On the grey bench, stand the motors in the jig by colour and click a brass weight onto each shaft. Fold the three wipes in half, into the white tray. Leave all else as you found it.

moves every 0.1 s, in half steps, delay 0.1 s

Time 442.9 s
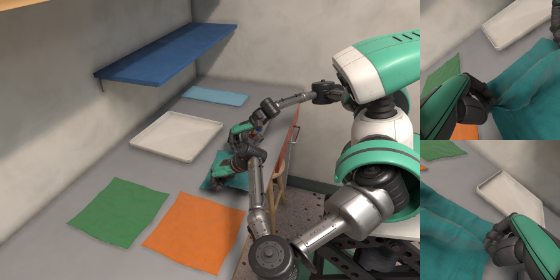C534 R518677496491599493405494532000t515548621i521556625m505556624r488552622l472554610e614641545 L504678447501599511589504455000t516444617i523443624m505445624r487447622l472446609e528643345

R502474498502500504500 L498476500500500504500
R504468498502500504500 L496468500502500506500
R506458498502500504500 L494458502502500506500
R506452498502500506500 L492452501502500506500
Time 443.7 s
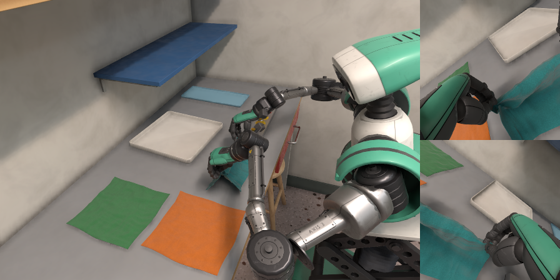C534 R519662496485599495406487532000t515548621i521556625m505556624r488552622l472554610e613637546 L501663448493599514589513456000t516444617i523443624m505445624r487447622l472446609e526639347

R486450507507500516500 L481452509507500516500e494482504
R479454509507500518500 L477454510507500518500
R475456512507500518500 L473454510509500519500
R475460512509500517500 L473460512509500519500
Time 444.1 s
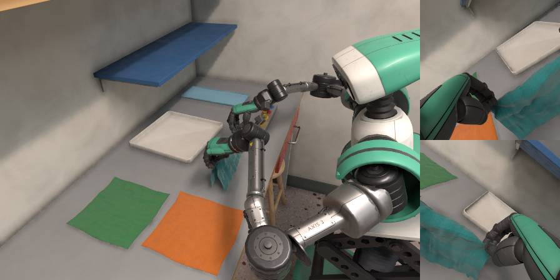C534 R516652497474597499408476531000t515548621i521556625m505556624r488552622l472554610e613634547 L496653450483597518587524456000t516444617i523443624m505445624r487447622l472446609e525636347

R477464510507500518500 L477464510507500518500
R480470507507500516500 L481470509505500514500
R486480505505500510500 L486480505505498510500
R490486505502500506500 L492488505
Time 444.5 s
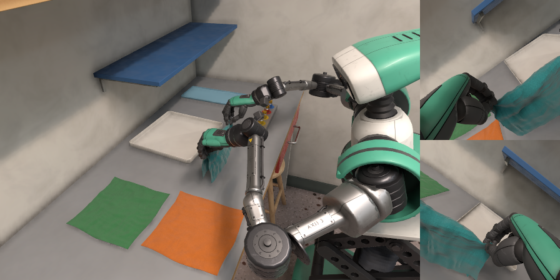C534 R511645499464593504411464529000t514548621i521556625m505556624r488552622l472554610e612633547 L491646452472593522583535458000t516444617i523443624m505445624r487447622l472446609e524635348

R496494502500500504500 L498494502502500504500
hold
hold
hold
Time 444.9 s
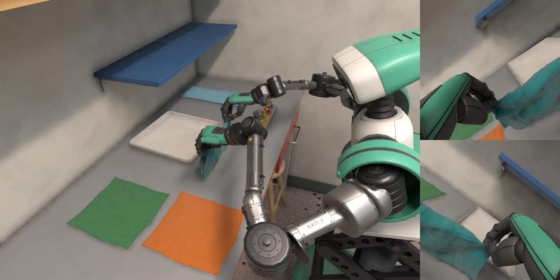C534 R510644499462592504412462529000t514548621i521556625m505556624r488552622l472554610e612634547 L490645452470592524583538458000t516444617i523443624m505445624r487447622l472446609e524635348

hold
hold
hold
R502498498
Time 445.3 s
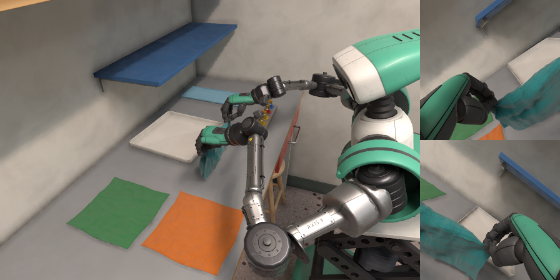C534 R510644499462592504412462529000t514548621i521556625m505556624r488552622l472554610e612634547 L491645452470592524583538458000t516444617i523443624m505445624r487447622l472446609e524635348

hold
hold
hold
hold
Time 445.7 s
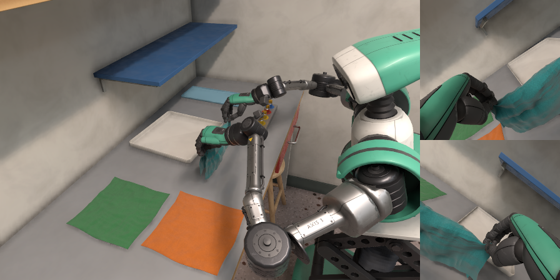C534 R510644499462592504412462529000t514548621i521556625m505556624r488552622l472554610e612634547 L491645452470592524583538458000t516444617i523443624m505445624r487447622l472446609e524635348

hold
hold
hold
hold
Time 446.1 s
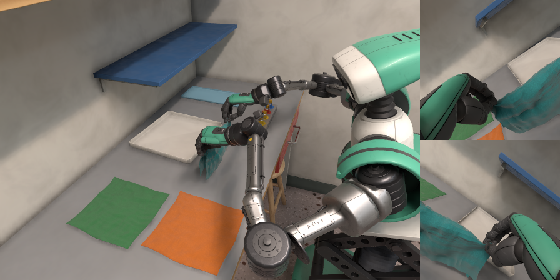C534 R510644499462592504412462529000t514548621i521556625m505556624r488552622l472554610e612634547 L491645452470592524583538458000t516444617i523443624m505445624r487447622l472446609e524635348

hold
hold
hold
B502498499
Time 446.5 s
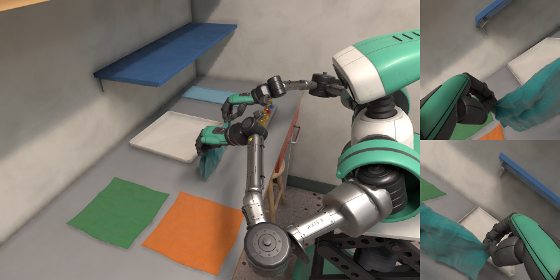C534 R510644499462592504412462529000t514548621i521556625m505556624r488552622l472554610e612634547 L491645452470592524583538458000t516444617i523443624m505445624r487447622l472446609e524635348

B508496498
R500500502 B515493496
B522491494
B527488493
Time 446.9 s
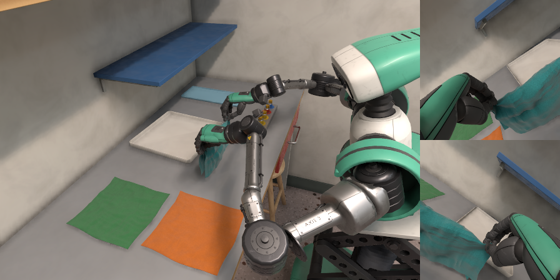C534 R508643503462592505412462530000t514548621i521556625m505556624r488552622l472554610e609634551 L488645456470592524582538458000t516444617i523443624m505445624r487447622l472446609e520635353

B532486492
L500500500 B535484490
B538483489
B539482489
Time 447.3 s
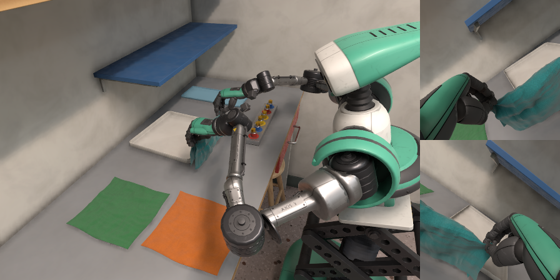C534 R501643517462592506413462532000t514548621i521556625m505556624r488552622l472554610e602634563 L479645470471592525581538456000t516444617i523443624m505445624r487447622l472446609e508635367

B539482490
B537483490
B535485490
B531487491
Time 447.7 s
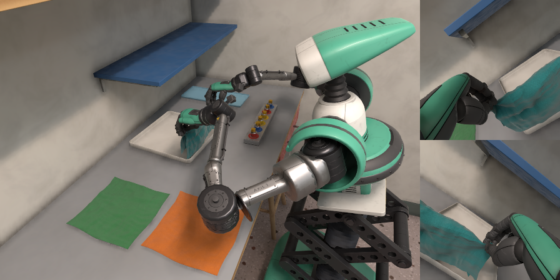C534 R492644533462592507414462534000t514548621i521556625m505556624r488552622l472554610e595634576 L469646487471592525580538453000t516444617i523443624m505445624r487447622l472446609e495635383

B526488493
B520491495
L504496498500500500500 B514494496
B507497498
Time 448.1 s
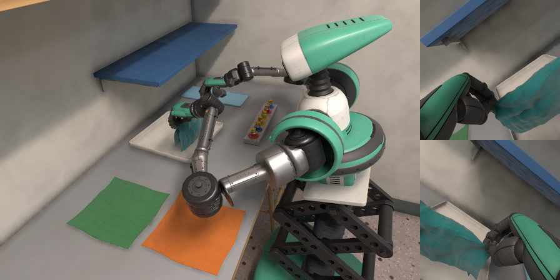C534 R486644544462592507415463536000t514548621i521556625m505556624r488552622l472554610e591634583 L463646499472592526579537452000t516444617i523443624m505445624r487447622l472446609e488635392

L502498496
hold
hold
hold
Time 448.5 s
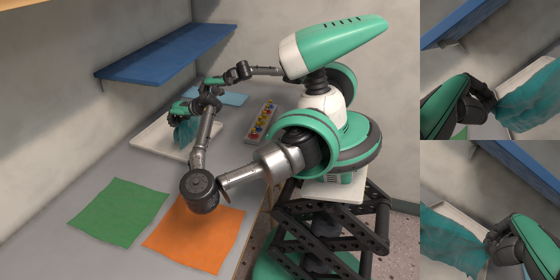C534 R486643545462592507415462536000t514548621i521556625m505556624r488552622l472554610e591634584 L463645499472592526579538452000t516444617i523443624m505445624r487447622l472446609e488635393

hold
hold
hold
hold
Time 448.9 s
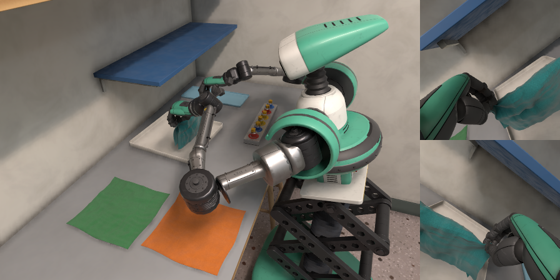C534 R486644545462592507415462536000t514548621i521556625m505556624r488552622l472554610e591634584 L462645499472592526579537452000t516444617i523443624m505445624r487447622l472446609e488635393

hold
hold
hold
hold
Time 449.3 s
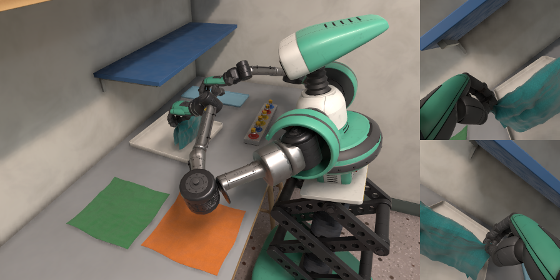C534 R486644545462592507415462536000t514548621i521556625m505556624r488552622l472554610e591634584 L462645499472592526579537452000t516444617i523443624m505445624r487447622l472446609e488635393

hold
hold
hold
hold
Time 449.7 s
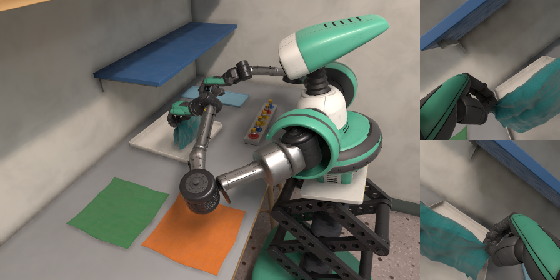C534 R486644545462592507415462536000t514548621i521556625m505556624r488552622l472554610e591634584 L462645499472592526579537452000t516444617i523443624m505445624r487447622l472446609e488635393

hold
hold
R494500504500500502500 L494500504500500502500
R487502511502500504500 L487502511502500504500
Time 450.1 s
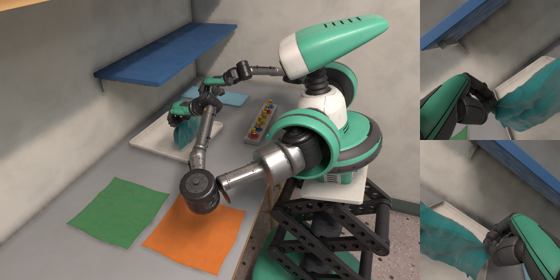C534 R486644545462592507415462536000t514548621i521556625m505556624r488552622l472554610e591634584 L462645499472592526579538452000t516444617i523443624m505445624r487447622l472446609e488635393

R475506520505500508500 L475504520505500508500
R466506526507500512500 L466506526507500512500
R456506533507500514500 L456506533507500514500
R450508537507500514500 L450506537509500513500
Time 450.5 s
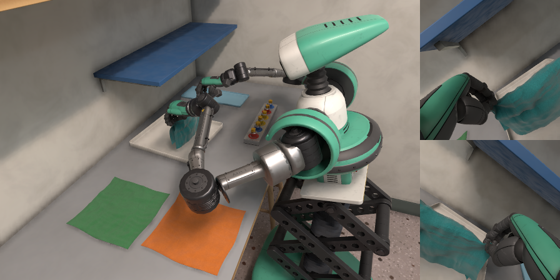C534 R480644549457590510417456535000t514548621i521556625m505556624r488552622l472554610e590636583 L456646504466590529577544453000t516444617i523443624m505445624r487448622l472446609e487638396

R446510540507500514500 L448508537509500513500
R446508538509500513500 L446508538507500514500e497508522
R446506536507500512500 L446506536507500512500e496504524
R446506534505500510500e475504492 L444504534505500510500
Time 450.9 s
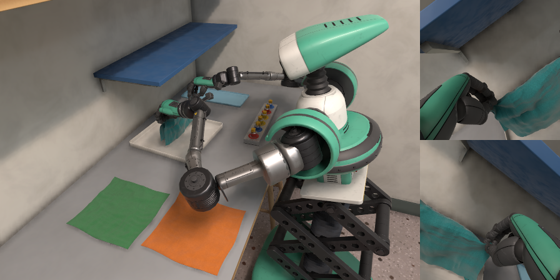C534 R469646557450585515421448532000t514548621i521556625m505556624r488552622l472554610e587638581 L445648511459585533572552455000t516444617i523443624m505445624r487448622l472446609e486639401

R446508534503500508500e471502492 L444508530504500506500
R444504532502500506500 L444504530504500506500
R444506532502500506500 L444504530
R444502532 L444502532502500504500
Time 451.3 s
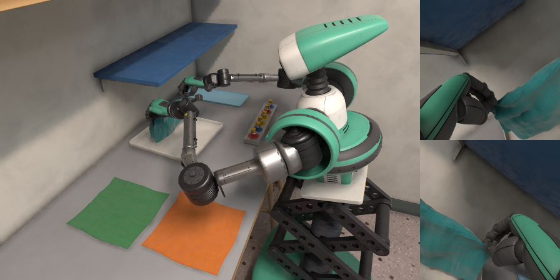C534 R457648563446583516423444531000t514548621i521556625m505556624r488552622l472554610e580639579 L434649518455582535570556456000t516444617i523443624m505445624r487448622l472446609e486640408

R446504532502502504500 L444504532502500504500
R446504532502502504500 L446504530502500506500
R448504529502500506500 L448504527
R450502527e465494482 L450504525502500504500e498490536
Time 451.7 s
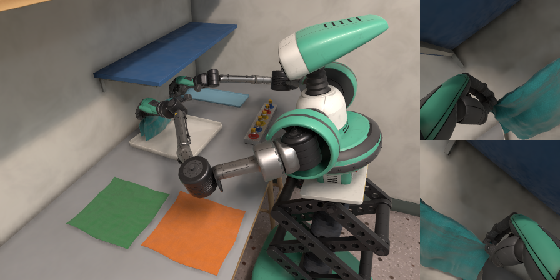C534 R445649569445581517424442531000t514548621i521556625m505556624r488552622l472554610e572639575 L422650524453581535569558457000t516444617i523443624m505445624r487448622l472446609e485640416

R456504525502500504500e467492482 L455506523
R463506520e473494484 L463506518
R477510514 L477510514502500502500
R488512507 L488512507
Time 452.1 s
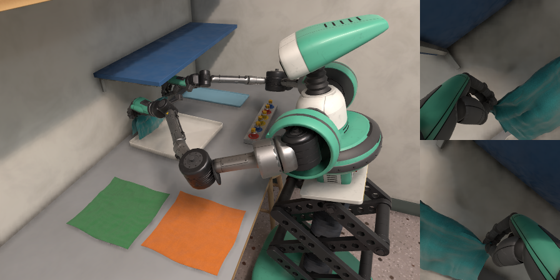C534 R436650573443580517425441530000t514548621i521556625m505556624r488552622l472554610e567638572 L413652528453580536568559457000t516444617i523443624m505445624r487448622l472446609e485639422

R502518500 L502518500
R512522493500500502500 L510522493
R517526491 L517524489
R521524489 L521524487
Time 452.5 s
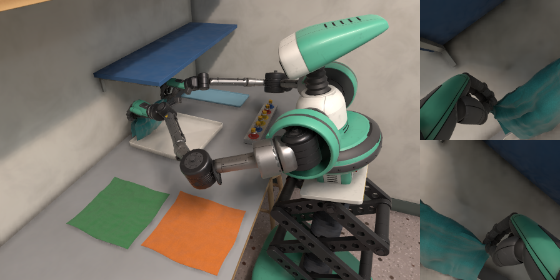C534 R437654573443580518426440530000t514548621i521556625m505556624r488552622l472554610e568641572 L414656528452580537568560458000t516444617i523443624m505445624r487448622l472446609e486641421

R525526486500500498500 L525526486498500498500
R527526484498500496500 L527526486
R529526484 L529526486498500496500
R529524486 L527524486
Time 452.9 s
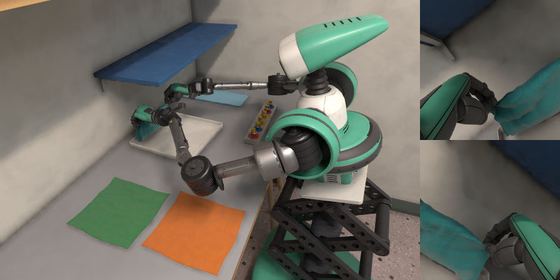C534 R442660571444581517425441530000t514548620i521556625m505556624r488552622l472554610e573644573 L419661525453580536568559457000t516444617i523443624m505445624r487448622l472446609e487645416

R525520486498500498500 L523520486
R519516491 L519516489498500498500
R513512491 L515512491
R510508495500500498500 L510506495
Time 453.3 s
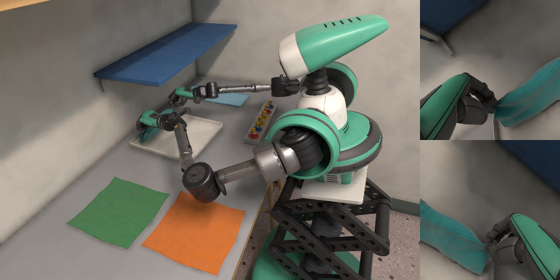C534 R447664568444581517425442531000t514548620i521556625m505556624r488552622l472554610e576646574 L423665523454582535569558457000t516444617i523443624m505445624r487448622l472446609e488647413

L504502498
hold
hold
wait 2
R500498498
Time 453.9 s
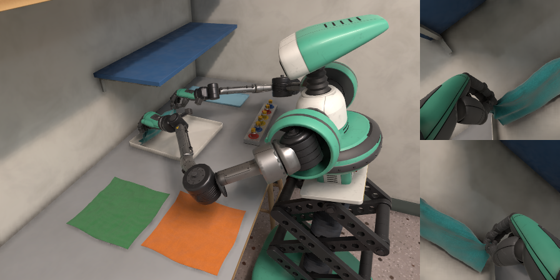C534 R447665568445582517424443531000t514548620i521556625m505556624r488552622l472554610e576646575 L424666522454582535569557456000t516444617i523443624m505445624r487448622l472446609e488647413

hold
R500498498
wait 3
R504502498 L504502498
R508506495 L510506495
R516510493e510498505 L515512491500500498500e501500488
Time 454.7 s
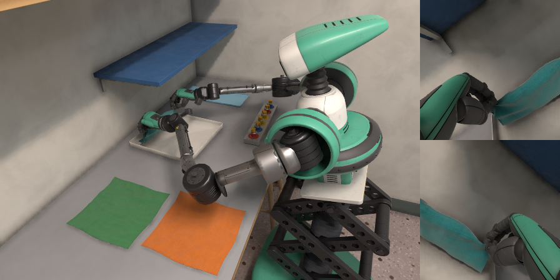C534 R448665568445582516424443531000t514548620i521556625m505556624r488552622l472554610e577647575 L424666522454582535569557456000t516444617i523443624m505445624r487448622l472446609e488648412

R519514489500500498500 L519514489
R523518486 L523518486
R527524484498500498500 L527522486500500498500
R529524484 L529522486
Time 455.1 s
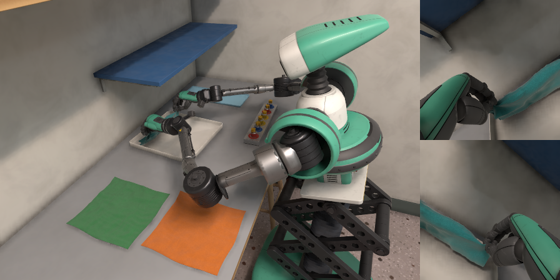C534 R452668565446582516424443531000t514548620i521556625m505556624r488552622l472554610e580648576 L429670520455582535570557456000t516444617i523443624m505445624r487448622l472446609e489649409

R529520484 L529520486498500498500
R527520484500500498500 L527520484498500498500
R527518486500500496500 L527520486
R525518484498500496500 L525518486500500498500
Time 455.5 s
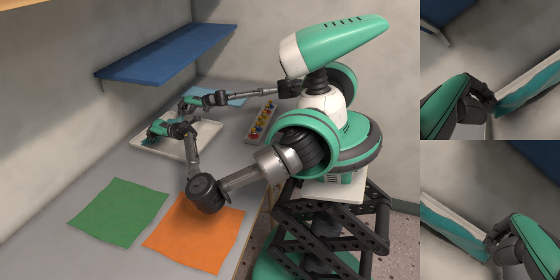C534 R457672563446583516423444532000t514548620i521556625m505556624r488552622l472554610e585650576 L434674517456583534571555456000t516444617i523443624m505445624r487448622l472446609e491652405

R525516486 L525516486500500496500
R523516486498500498500 L523514486498500496500e501500484
R523514488 L523514488e501498486
R519512489500500496500 L519512489498500498500
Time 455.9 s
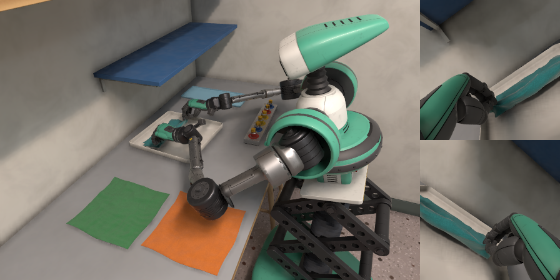C534 R462676560448584515422446532000t514548620i521556625m505557624r488552622l472554610e588651577 L439678515458584534572554456000t516444617i523443624m505445624r487448622l472446609e491652402

R515510491 L517510491
R512506493 L512506493
R508506495 L508504497
R504500498498500500500
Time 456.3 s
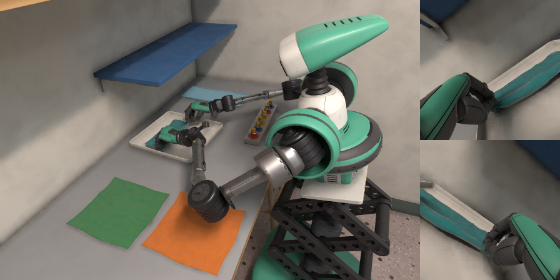C534 R465678559449585515422447532000t514548620i521556625m505557624r488552622l472554610e590651577 L442679513458585533572553456000t516444617i523443624m505445624r487448622l472446609e492653401

L502500500
R500498500
hold
hold
R502500500t508535475i498474486m500488494r500501500 L502500498t505474481i497525488m500511494
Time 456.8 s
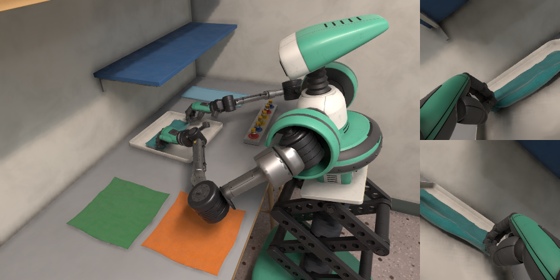C534 R466678558449585514422447533000t514548620i521556625m505557624r488552622l472554610e590652577 L443680513458585533572553455000t516444617i523443624m505445624r487448622l472446609e492653401

R506502498502498500500t504518490i499484493m499493497r500503500l500503500 Lt502491494i498514494m500505497r500497500l500497500
Rt502491502i499502499m499505500r500510500l500508500 L504500498t500517506i499498500m500494501r500490500l500491500
R506500498t501487504i499502500m499502501r500507500l500506500 L504500498t499521507i499498500m500496501r500494500l500494500
Rt501479504i498509500m500508501r500510500l500507500 L504500498t499529507i499493501m500489502r500491500l500493500
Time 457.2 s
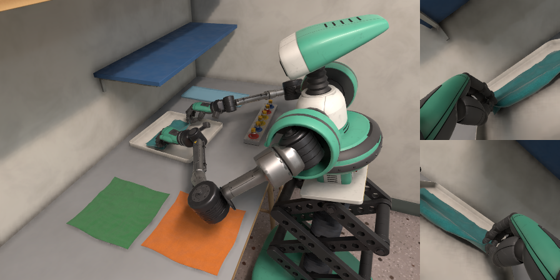C534 R466678558449585515421447532001t514543622i521558625m504559624r488559622l472560610e591652577 L443680513458585533572553455000t515454621i522442625m504442624r487440622l472439609e492653400

R504498500t501486503i499505501m500502501r500502500 L504498498t500516504i499497501m500496501r500498500l500498500
R502496500t500489501i500508500m500506500r500506500l500508500 L504496498t500510501i499493500m500493500r500493500l500493500
R502496498t500491500i500509500m500509500r500510500l500512500 Lt500509500i499490500m500491500r500490500l500490500
Lm500491500l500490500
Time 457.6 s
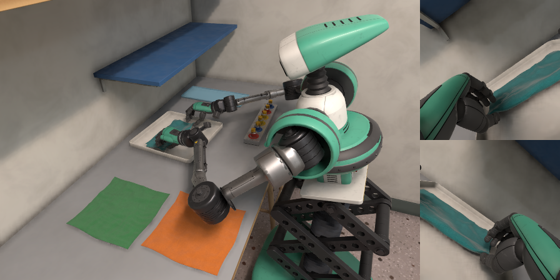C534 R467678558449585515421447532025t515526625i521567625m504566625r488566622l472569610e591651577 L444679512458585533572553455024t515473625i521434625m504434625r487433622l472432609e492653400

Rm500506500 Ll500493500
Rt500498500i500502500
Rm500501500
hold
R502498500 L502498498t500499500l500501500
R506496498i500499500 L504494498
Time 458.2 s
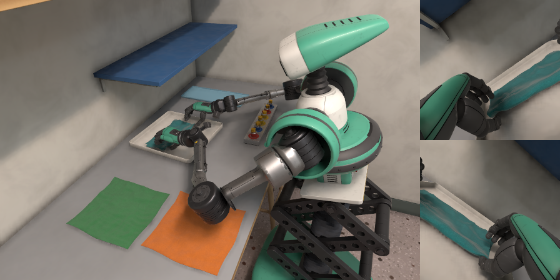C534 R467678558449585515421447532036t515521624i521572625m504572625r488573622l472575610e591651577 L444679512458585533572553455036t515479624i521428626m504428625r487427622l472425609e492653400

R510492495498500498500t500499500i500501500m500501500r500501500l500501500 L508492495498500498500t500501500i500499500m500499500r500499500l500499500
R514488493 L514488493
R516484493t500498500i500503500m500503500r500503500l500503500 L517484491t500503500i500498500m500497500r500497500l500497500
R519480491500502498500t500498500m500502500r500502500e509486509 L519480489500500498500m500498500
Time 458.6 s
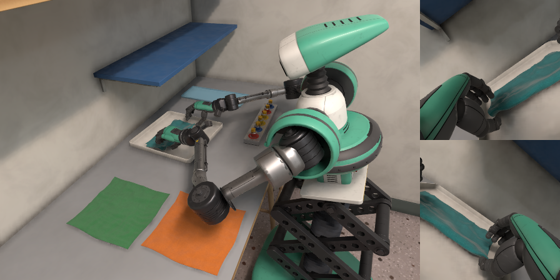C534 R470676557449585514421448532038t515520624i521573625m504573625r488574622l472576610e593650578 L446677511459585532573552455038t515479624i521427626m504427625r487426622l472424609e492652399

R521476489498502496500t500497500i500503500m500503500r500503500l500503500 L521476489498500496500t500503500i500497500m500497500r500497500l500497500
R521472487 L521470487498500496500
R523466486498500496500t500497500i500503500m500503500r500503500l500503500 L523466486498502496500t500503500i500497500m500497500r500497500l500497500
R525462486498500496500 L525462486498500496500
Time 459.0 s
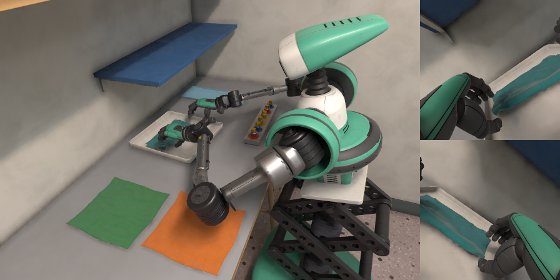C534 R474671554451586513420450533044t515518624i521576625m504577625r488577622l472579610e594647580 L451672509461587532574550454044t515482624i521424626m504423625r487423622l472421610e492650396

R525462486498500494500t500497500i500502500m500502500r500503500l500503500 L525462486498500496500t500503500i500497500m500498500r500497500l500497500
R523466486 L523466488498500496500e493480492
R517472491498500496500i500502500m500501500 L517472491498500496500m500499500
R512480493i500501500m500501500 L512480493m500499500
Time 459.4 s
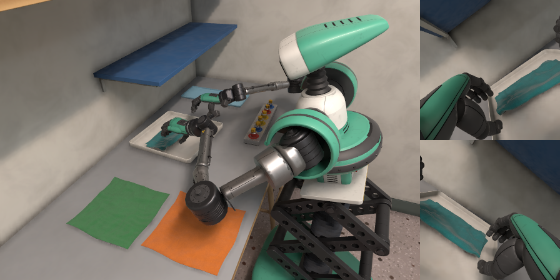C534 R479664552454588512419453534048t515515624i521578625m504579625r488580622l472582610e596644581 L455665506464588531575547454049t515485624i521421626m504421625r487420622l472418610e491647395

R506490498 L506490496
hold
R502498498
L500498500
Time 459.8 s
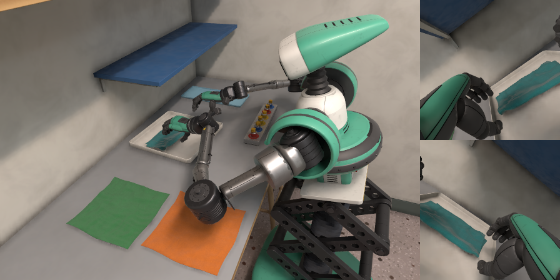C534 R480663551454588512419453534049t515515624i521579625m504579625r488580622l472582610e596644582 L456664506464588530575547454049t515485624i521421626m504421625r487420622l472418610e491647395

hold
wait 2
B499501500
B497506501
B494512502
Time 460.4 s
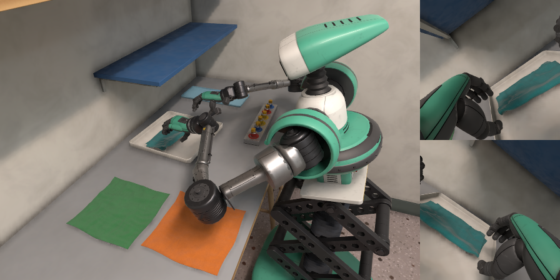C534 R480663551454588512419453534049t515515624i521579625m504579625r488580622l472582610e596644581 L456664506464588530575547453049t515485624i521421626m504421625r487420622l472418610e491646394

B491520502
B487526503
B484532504
R500498498 B481537505
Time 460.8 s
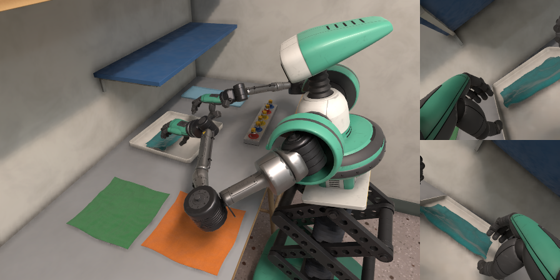C534 R479663541454588511418453534049t515515624i521579625m504579625r488580622l472582610e595644570 L456664495464588530576546454049t515485624i521421626m504421625r487420622l472418610e491646382

B479542505
B476547506
B474550506
B473553507
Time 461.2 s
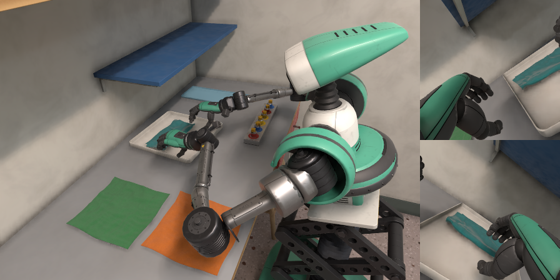C534 R477663520454588510418453532049t515515624i521579625m504579625r488580622l472582610e593644549 L455664474463588529576547455049t515485624i521421626m504421625r487420622l472418610e492646360

B473554507
B472556507
B472556507
B472556507
